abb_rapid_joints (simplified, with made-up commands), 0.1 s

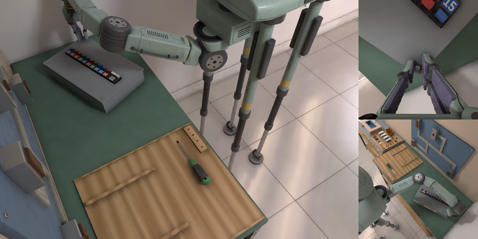R joints 16 112 94 74 68 92 -147, 572 -486 95, 0 0 -100, 84 -54 0, 15. Torso joints 559. Base. Camera 792 680 923, -32 -51 -80, -84 54 -1
MoveAbsJ [16.1,112.3,94.1,73.9,67.6,92.3,-147.1], v10, fine, tool0;
g_MoveTo 14.7;
Set_torso [559.3];
Set_base [0.0,0.0,0.0];

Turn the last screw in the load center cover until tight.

MoveAbsJ [16.0,112.7,94.5,74.2,67.1,91.9,-151.3], v20, fine, tool0;
g_MoveTo 0.0;
